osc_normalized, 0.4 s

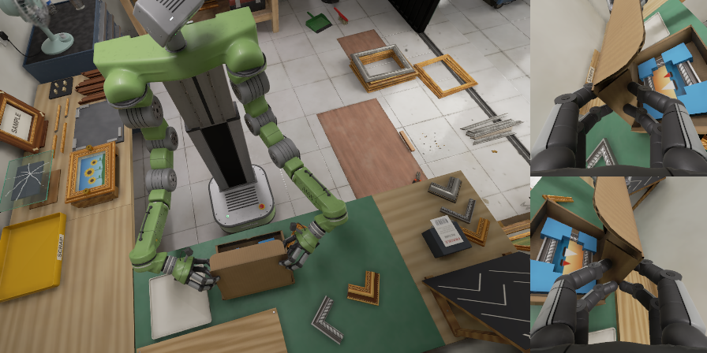R 655 -102 198, 44 80 -42, 76 -8 65, 16, tips 18 -16 144, 18 17 144, -18 8 142, -18 -9 142. L 665 146 200, 36 -83 -42, -77 -1 -64, 22, tips 18 19 145, 18 -18 145, -18 -15 144, -18 15 144. Base. Camera 805 116 1162, -45 5 -89, 26 96 -8

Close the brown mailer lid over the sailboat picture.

[-0.304, 0.024, -0.307, 0.014, -0.415, 0.071, 1.00, -0.003, 0.034, -0.008, 0.000, -0.022, -0.003, 0.000, -0.037, -0.014, 0.000, 0.035, -0.009, -0.302, -0.007, -0.307, -0.047, -0.414, -0.067, 1.00, -0.003, -0.042, -0.010, 0.000, 0.038, -0.008, 0.000, 0.054, -0.018, 0.000, -0.054, -0.014, 0.000, 0.000, 0.000]
